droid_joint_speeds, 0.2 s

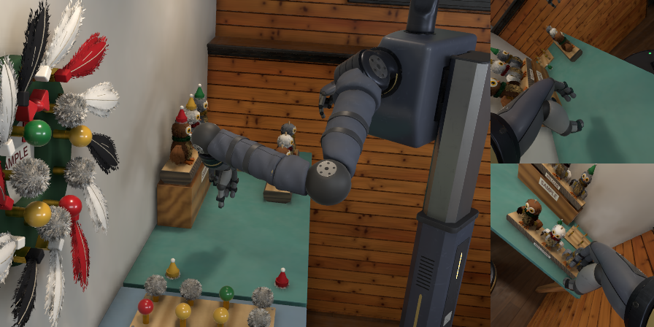R joints 64 74 -76 126 72 -49 10, 440 -219 208, 0 0 -100, 71 71 0, 14, tips 14 26 125, 15 68 125, 6 43 74, -10 41 66, -21 39 59. L joints -39 51 41 110 97 -84 -71, 296 440 144, 0 -1 -100, -43 90 -1, 50, tips 15 -14 124, 23 -79 125, 6 -79 125, -10 -40 66, -21 -39 60. Torso joints 785. Base. Camera -635 1416 775, 62 -69 -37, -73 -68 5

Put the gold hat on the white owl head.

[0.00, 0.00, 0.00, 0.00, 0.00, 0.00, 0.00, 0.85, 0.000, 0.000, 0.000, 0.000, 0.000, 0.000, 0.000, 0.000, 0.000, 0.000, 0.000, 0.000, 0.000, 0.000, 0.000, 0.00, -0.13, 0.28, -0.68, -0.06, 0.01, -0.22, 0.48, 0.000, 0.000, 0.000, 0.000, 0.000, 0.000, 0.000, 0.000, 0.000, 0.000, 0.000, 0.000, 0.000, 0.000, 0.000, 0.000, 0.000, 0.000, 0.00]
